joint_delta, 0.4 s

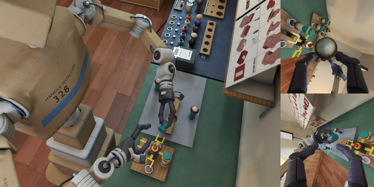R joints 86 51 -107 118 -2 -5 -125, 437 -61 315, 40 85 -34, 24 -46 -86, 48, tips 0 -33 146, 0 32 147. L joints 54 36 -67 88 -26 14 -101, 490 36 255, 30 -91 -27, 48 -10 87, 27, tips 0 20 146, 0 -23 146. Torso joints 594. Base. Camera 506 -417 1151, -16 52 -84, 95 33 2

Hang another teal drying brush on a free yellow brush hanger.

R499500500500501500498501t500500500 L488470533438481654579485t500491497i500514496 B500500500
